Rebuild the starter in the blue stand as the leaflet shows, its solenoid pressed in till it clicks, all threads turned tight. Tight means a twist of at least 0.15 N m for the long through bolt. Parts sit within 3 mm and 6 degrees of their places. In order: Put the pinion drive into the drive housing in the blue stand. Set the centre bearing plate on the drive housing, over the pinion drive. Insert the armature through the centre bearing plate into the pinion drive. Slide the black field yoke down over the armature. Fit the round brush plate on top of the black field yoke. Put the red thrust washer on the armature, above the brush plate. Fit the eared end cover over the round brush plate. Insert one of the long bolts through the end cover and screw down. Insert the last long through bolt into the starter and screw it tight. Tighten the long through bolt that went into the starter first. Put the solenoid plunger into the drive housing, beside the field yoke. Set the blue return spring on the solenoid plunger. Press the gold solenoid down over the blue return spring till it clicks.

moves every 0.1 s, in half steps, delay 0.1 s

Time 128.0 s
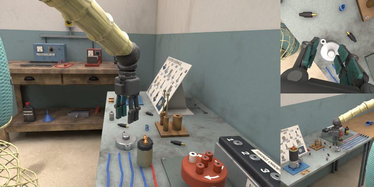C516 R489570419499600500577501436051e432456328

R503530470e497510489
R501528486e506506501
R501516494e505502503
R500504500e502500500
hold
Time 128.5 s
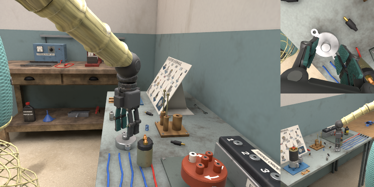C516 R490577411499600500573500432052e430460324

hold
hold
hold
R495516503
R493530504
R495532505e513512505
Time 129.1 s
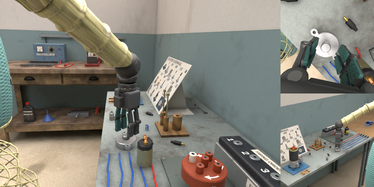C516 R489578411499600500573500432052e431460325

R500522502e510512502
Re504506499
hold
R500498502
R500500502500500500460
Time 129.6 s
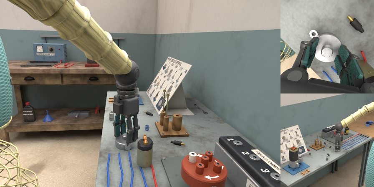C516 R489583411499600499573500432052e433461326

R500500500500500500460
R498500500500500500460
R498498501500500500475
hold
hold
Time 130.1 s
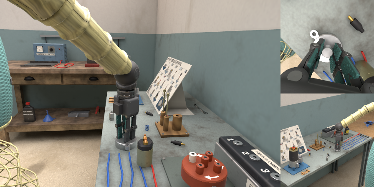C516 R489583411499600500573500432025e433462326

R500498500
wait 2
R499480504
R498460510e488484499
R498454526500494500500e496484509
R497460547500484500500e511484523
R498460572498476500500e526480544
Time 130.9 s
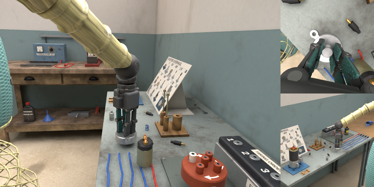C516 R489577414499600500575500433025e432459326

R498456590500472500500e533474558
R496454600500470500500e533470566
R495452602502468499500e529470567
R496452600502468500500e528472569
R496450600502468500500e528474571
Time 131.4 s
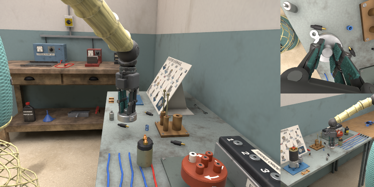C516 R488566437500600499589500455025e440451343

R495452602502468500500e525476572
R495452602502468500500e522476576
R495450602500468500500e520478575
R497450600500470498500e518482575
R497452602502470499500
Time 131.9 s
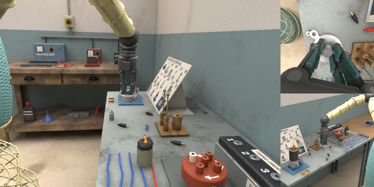C516 R487553464499600498599500483025e447444363

R496452600502468500500
R496452600502468500500
R497452600502468500500e514492576
R497452600500468500500e514496576
R496454600500470498500e512496577
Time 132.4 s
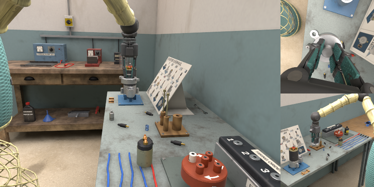C516 R487540492499600499599501513025e451440385

R496454600502470499500
R496452600502468500500
R496452600500468500500
R496454600500470498500e502504583
R495452602502468499500
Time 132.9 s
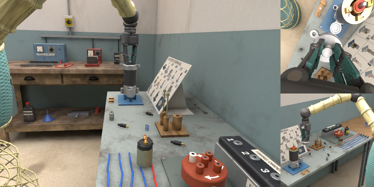C516 R486528519499600499591501542025e453439408

R496454598502470500500
R496462583500472500500
R497476567500478498500
R498492549502484499500
R499508531502490500500e508518527
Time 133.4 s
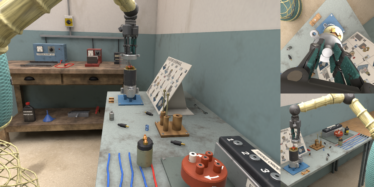C516 R485518543500600499577501564025e452441429

R500524516500494500500
R500528508
R497518503
hold
hold
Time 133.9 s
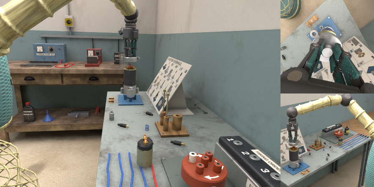C516 R485523548500600499573501568025e454445433

hold
R500518500
R498534500500498500500
R498538500
R500528500
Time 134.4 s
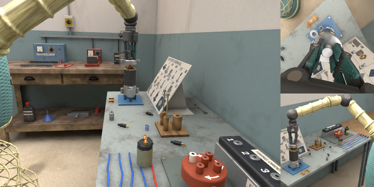C516 R485528548500600499573501569025e455446434

R500520500
R500516500
R500516500e509512498
R498514500e509512498
R498510500e504506499
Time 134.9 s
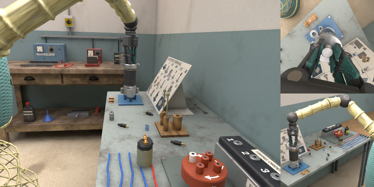C516 R485533548500600499573501569025e456448434

Re502500500
hold
hold
R500500500500500500517
hold
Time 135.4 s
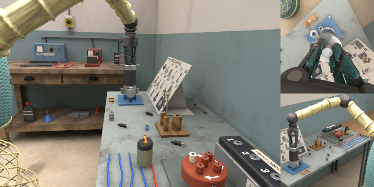C516 R485534548500600499573501569025e457449434

hold
hold
hold
hold
R500480500
R500460498
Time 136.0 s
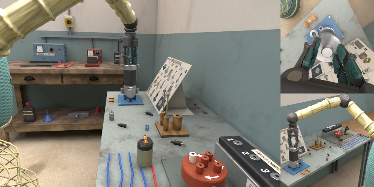C516 R485534548499600499573501569042e457449434

R502458490
R508472477
R519486455
R529496435500502500497
R535500418e513504425
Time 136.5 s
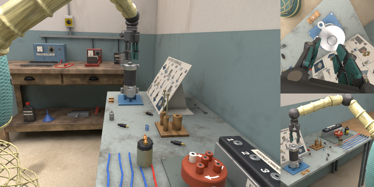C516 R488526541500600499573501568042e456445428

R540500407500502502497e515508415
R543500402500504502500e510506412
R541500401500504500500e505504415
R541500401e505508415
R541498403498502500497e502510418
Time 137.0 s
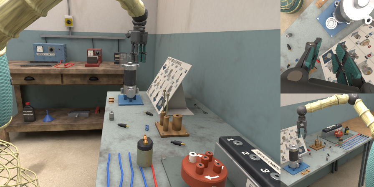C516 R499527515499600500575500566038e458446406

R543500404498504500500e499512421
R543500404e497514421
R541498401500504500500e495516420
R541500401e494518424
R541500403498502500500e493520428
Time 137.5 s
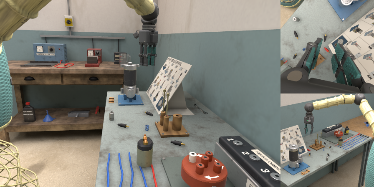C516 R510527488499600500577500564035e458450383

R543500404498502500496e493520430
R540502405498504500500e492522434
R540506407498504500496
R535520420
R526534438500502500500
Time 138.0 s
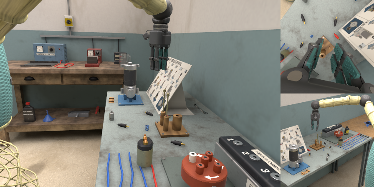C516 R522528462499600500578500562030e456456364

R519550457
R511560472e509530482
R505554487e509526490
R501540496e507516498
R498518501e504506501
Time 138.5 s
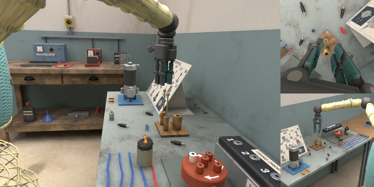C516 R526542453499600500579501562030e456463356

hold
R498498501
hold
R500502500
R500512500
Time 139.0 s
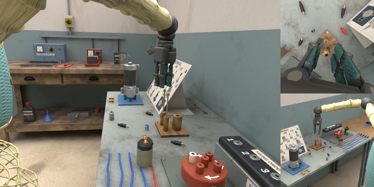C516 R526543453499600500579501562030e457464356

R498524500
R498524500
R500518500
R500508502498502500500
hold
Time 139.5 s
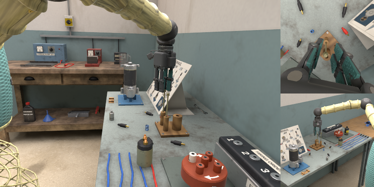C516 R526548453499600500579501562030e457466356

R498498501500500500500
R498498500500500500470
R500500500500500500500
hold
hold
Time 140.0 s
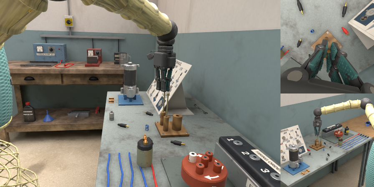C516 R526548453499600499579501561009e458465357

hold
hold
R498476500
R498450500e493488496
R498426501e490482498
R497420503e489476503
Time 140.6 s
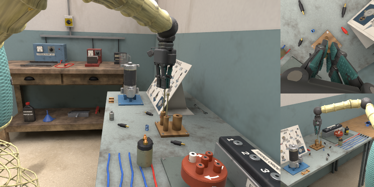C516 R526543452499600499579501561009e457464356

R498428508e490476508
R496446516
R490460532
R482466553
R475466576500498500500
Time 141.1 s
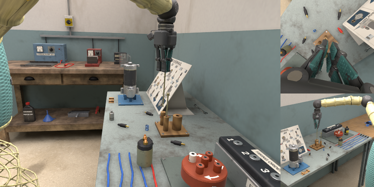C516 R525527456499600499579501561009e455458359

R470462594e508472566
R469462599500498500500
R469462599
R469462597
R467460599e502476575
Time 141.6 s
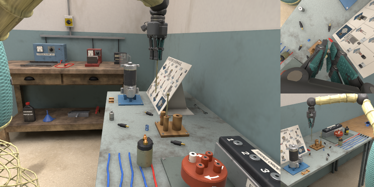C516 R518517480499600499578501562009e456449377

R467460597500498500500
R469462597
R469464597
R469462599502498499500e492484581
R469460597e492488581
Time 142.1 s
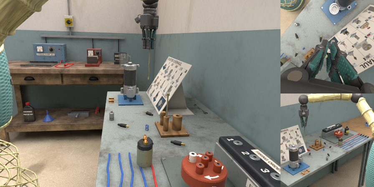C516 R509507506499600499578502563009e455442400

R470462596e489490584
R467462597500498500500e486490587
R467462597e483492591
R470462596e480494590
R471464590e480498586
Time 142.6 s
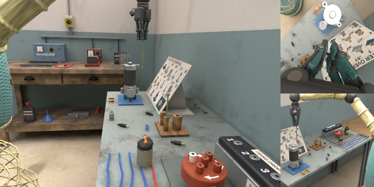C516 R501496533499600499576502564009e452439424

R477472577
R481482557500498498500
R487498534
R494510517
R499512506502500500500
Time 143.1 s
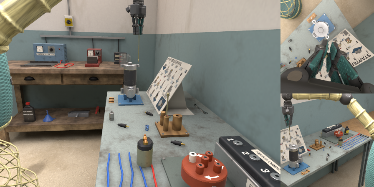C516 R496490551500600499576501565009e447439441

hold
hold
hold
R500510500
R500520498
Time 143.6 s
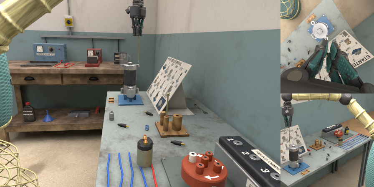C516 R495492552500600500576501565009e447440442

R500524498500500502500
R498524500
R498536501
R500550500e514516493
R500566500e518522492
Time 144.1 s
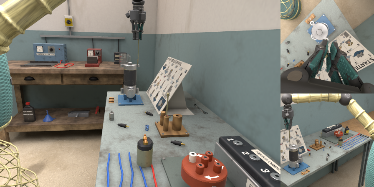C516 R495499552499600499576501565009e449441441

R500580500e520524495
R500586500e519524497
R498582501e519524497
R498574500e517522498
R500566500e515522500
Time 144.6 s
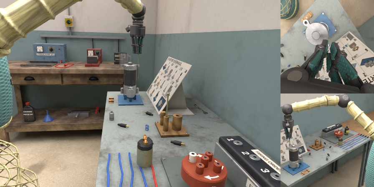C516 R495520552499600499576501565009e454448440

R500546500
R498528500
R498518501
R498514501
R500508500
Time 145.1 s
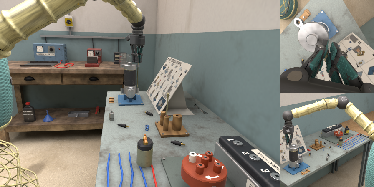C516 R495532552499600500576501565009e457451440

R500502500
hold
hold
R501498502500522500500
R503498505500546500500
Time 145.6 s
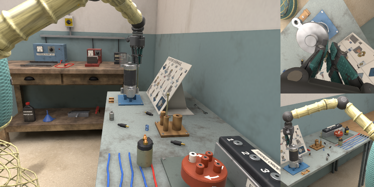C516 R495533552499600500577501564009e457452440

R507498506500572500500e483482516
R509498504500594500500e479480519
R510498502498602500500e474476522
R510498500498602500500e471474524
R511498499498604500500e469472523
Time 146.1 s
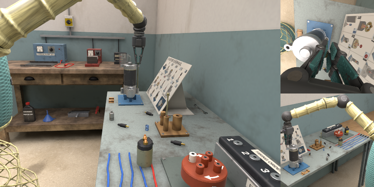C516 R498533552498600500600502491009e452447445

R509498496498604500500e467472523
R508498494498604500500e466470522
R506498491498604500500e463470524
R504498491498604500500e463472524
R502498490498604500500e461472525
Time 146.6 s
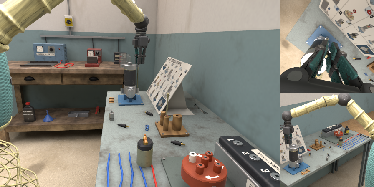C516 R500533551499600500548501412009e444439450

R500498490498604500500e458472529
R499498489498604500500e455472530
R496498491498602500500e453474531
R494498490500602500500
R492498492500604500500
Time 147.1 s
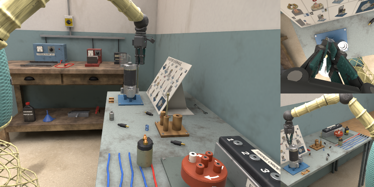C516 R500534548499600500455500411009e433432458

R489498493498604501500
R489498495498604501500e448486543
R488498497500602500500e448488543
R488498499500604500500e445492548
R487498501498600500500e446498550
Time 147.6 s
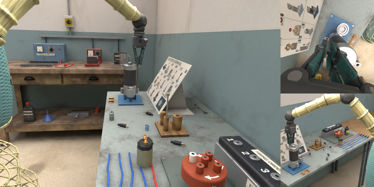C516 R497534546499600500401499488009e419427469

R489498503498582500500
R493498502500558500500
R495498503500530500500
R498498501500510500512
hold
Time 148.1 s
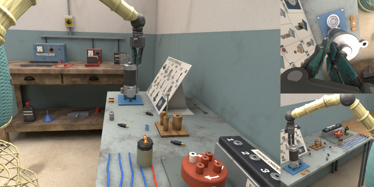C516 R496534546500600499410500543009e408427478

hold
hold
R500500498500496500500
R502498499500478500500
R504498499500456500500
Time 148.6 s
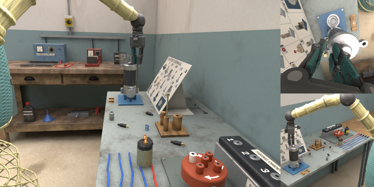C516 R496533546500600499408500540021e408427478

R507498498500430500500
R511500499500410500509e551500451
R510500500500402500500e558506449
R510500502500400500500e557510453
R509500506500398500500
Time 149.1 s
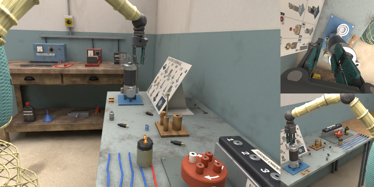C516 R498533546500600500406500467030e419427468

R508498508500398500500
R506500508500400500500
R506502508500400502500e552524464
R504500509500400500500e552526466
R503500511500398500500e547528469
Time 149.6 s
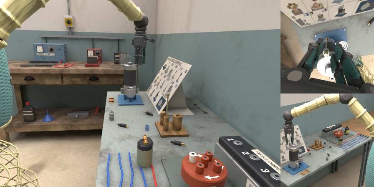C516 R500533548499600500473499404030e432432458

R497498512500398500500e542528473
R495500511500400500500
R495500511500400500500
R496500509500400500500
R492500508500400500500e535530476
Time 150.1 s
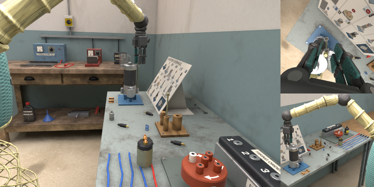C516 R500533551499600499563500422030e443439451

R490500506500400500500e537530474
R489500503500398502500
R489500503500398502497
R487502503500400500500
R488500499502404500493e527526476
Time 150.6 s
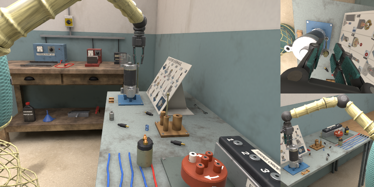C516 R497533553499600499600501506027e452446445

R490500498500420500500e524526477
R495502497500442500500
R496502499500470500500
R498500500500490500500
R498498500
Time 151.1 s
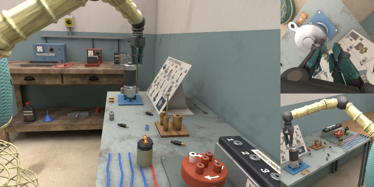C516 R495533552499600499582501557021e456451441

hold
R500500502500502500479
hold
hold
R500498500
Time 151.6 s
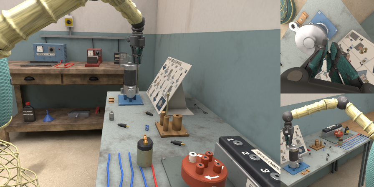C516 R495533552499600499582501557009e456451441

R500498500500504500500
R504498501500524500500
R506500501500548500500
R508500502500572500500
R510500502500592500500e477478517
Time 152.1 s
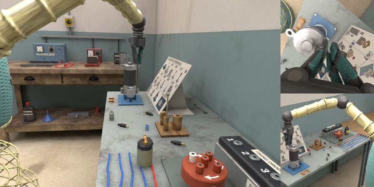C516 R496533553499600500594501535009e455450442

R510500500500600500500e477478519
R511500499500600500500e472474520
R509500496498600500500e470472521
R508500494498602500500e470472521
R506500491498602500500e467472523
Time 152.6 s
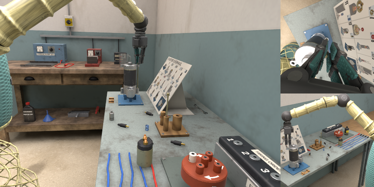C516 R499533552499600500584501446009e449444447

R504500491498602500500e463472524
R502500490498600500500e463472526
R500500490498600500500e460472527
R499500489498600500500e458474529
R497500489498600501500
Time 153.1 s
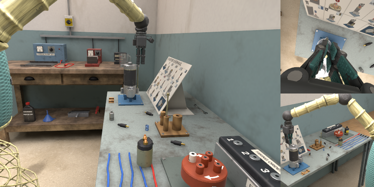C516 R501534549500600500495500400009e437435454

R494500490498600501500
R492500492498600500500
R489500493498600500500e451478537
R489500495500602500500e453482538
R488500497500602500500e449486541
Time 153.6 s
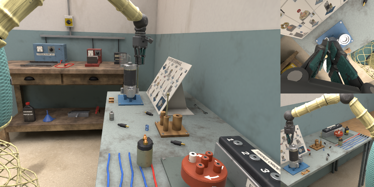C516 R499534547499600500421499438009e427430462

R488500499500600500500e447490546
R487500501500600500500e447494548
R487500503500596502500e449498549
R490500506500580500500e459502541
R493498504500556500500
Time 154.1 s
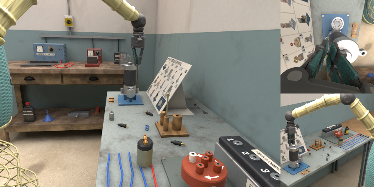C516 R496534546499600500403499525009e413427474

R497498505500530500500
R499498504500510500512
hold
hold
hold
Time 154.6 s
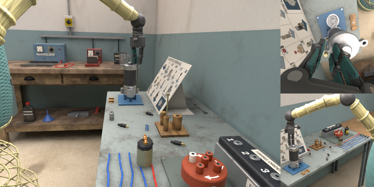C516 R496533547499600500410500544021e409427478

R498500500500496500500
R500500498500478500500
R504498499500456500500
R509498498500430500500
R511500499500410500509
